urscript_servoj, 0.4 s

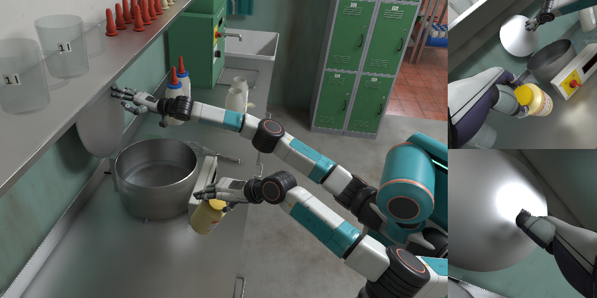R joints -34 113 49 37 -120 26 -143, 568 -861 292, 46 -57 -68, 43 -53 73, 39, tips 52 87 65, 25 133 101, 5 150 97, -16 135 101, -36 117 86. L joints 127 -7 -85 68 98 -48 24, 516 -321 247, 11 -30 -95, -47 82 -32, 44, tips 7 -32 124, 22 -91 122, 3 -91 123, -14 -123 110, -33 -111 92. Torso joints 251. Camera 975 303 993, -48 -66 -58, -82 57 3
servoj([-0.5975, 1.9659, 0.8613, 0.6453, -2.0975, 0.4479, -2.4996]) # right
rq_move(147) # right
set_thumb([0.052, 0.087, 0.065]) # right
set_index([0.025, 0.133, 0.101]) # right
set_middle([0.005, 0.150, 0.097]) # right
set_ring([-0.016, 0.135, 0.101]) # right
set_little([-0.036, 0.117, 0.086]) # right
servoj([2.2079, -0.1148, -1.4772, 1.1884, 1.7029, -0.8392, 0.4109]) # left
rq_move(134) # left
set_thumb([0.007, -0.032, 0.124]) # left
set_index([0.022, -0.091, 0.122]) # left
set_middle([0.003, -0.091, 0.123]) # left
set_ring([-0.014, -0.123, 0.110]) # left
set_little([-0.033, -0.111, 0.092]) # left
set_torso([0.251])

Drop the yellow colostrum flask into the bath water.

servoj([-0.6036, 1.9702, 0.8631, 0.6384, -2.0455, 0.4677, -2.5486]) # right
rq_move(157) # right
set_index([0.025, 0.132, 0.100]) # right
set_middle([0.009, 0.143, 0.104]) # right
servoj([2.2204, -0.0734, -1.5201, 1.2736, 1.6140, -0.5352, 0.5009]) # left
rq_move(174) # left
set_thumb([0.014, -0.068, 0.109]) # left
set_index([0.021, -0.074, 0.123]) # left
set_middle([0.004, -0.074, 0.122]) # left
set_little([-0.032, -0.110, 0.092]) # left
